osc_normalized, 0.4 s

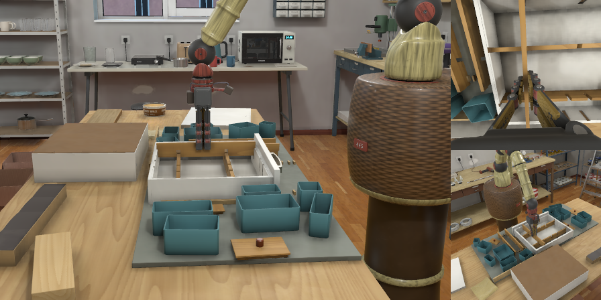R 589 -274 97, -1 -1 -100, 32 95 -1, 9. Base. Camera 1141 1201 509, -38 -89 -27, -92 39 0

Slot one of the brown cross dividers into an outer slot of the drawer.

[0.002, 0.000, -0.098, 0.000, 0.000, 0.000, 1.00, 0.000, 0.000, 0.000]
